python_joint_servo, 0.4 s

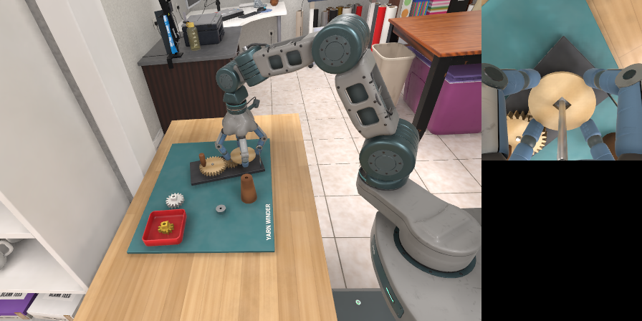R joints 62 -35 23 94 0 63 -129, 500 -334 59, 0 0 -100, -20 98 0, 78, tips 0 -48 157, 49 0 157, 0 49 157, -48 0 157. Torso joints 560. Base. Camera 414 386 607, 10 -78 -62, -99 -5 -10
arm.servo_j([1.084, -0.608, 0.403, 1.639, 0.004, 1.097, -2.252])
arm.gripper.move(0.078)
arm.move_thumb(0.000, -0.048, 0.157)
arm.move_index(0.049, 0.000, 0.157)
arm.move_middle(0.000, 0.049, 0.157)
arm.move_ring(-0.048, 0.000, 0.157)
torso.move(0.560)
base.move(0.000, 0.000, 0.000)

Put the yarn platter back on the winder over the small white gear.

arm.servo_j([1.083, -0.612, 0.402, 1.648, 0.004, 1.088, -2.247])
arm.gripper.move(0.063)
arm.move_thumb(0.000, -0.039, 0.154)
arm.move_index(0.033, 0.000, 0.154)
arm.move_middle(0.000, 0.033, 0.154)
arm.move_ring(-0.034, 0.000, 0.154)
